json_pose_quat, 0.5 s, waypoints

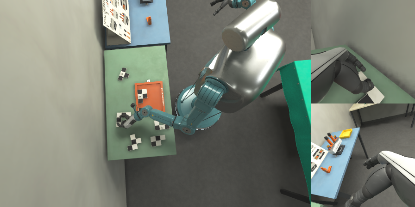R 319 -371 247, 51 63 -59, 54 -77 -35, 96, tips 15 -12 123, 21 106 124, 4 106 125. L 418 575 50, 77 21 -61, 26 -96 1, 20, tips 15 -22 124, 15 -72 126, 6 -43 73. Base. Camera 97 578 1399, 14 -17 -98, -82 -58 -1
{"right": {"position": [0.319, -0.371, 0.247], "rotation": [0.280, -0.871, -0.195, -0.353], "gripper": 0.096, "thumb": [0.015, -0.012, 0.123], "index": [0.021, 0.106, 0.124], "middle": [0.004, 0.106, 0.125]}, "left": {"position": [0.418, 0.575, 0.050], "rotation": [0.056, -0.888, -0.120, -0.440], "gripper": 0.020, "thumb": [0.015, -0.022, 0.124], "index": [0.015, -0.072, 0.126], "middle": [0.006, -0.043, 0.073]}, "base": [0.000, 0.000, 0.000]}

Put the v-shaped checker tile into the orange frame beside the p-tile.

{"left": {"position": [0.420, 0.575, 0.043], "rotation": [0.057, -0.888, -0.119, -0.440], "gripper": 0.019, "thumb": [0.015, -0.024, 0.124], "index": [0.015, -0.069, 0.126], "middle": [0.006, -0.043, 0.074]}}
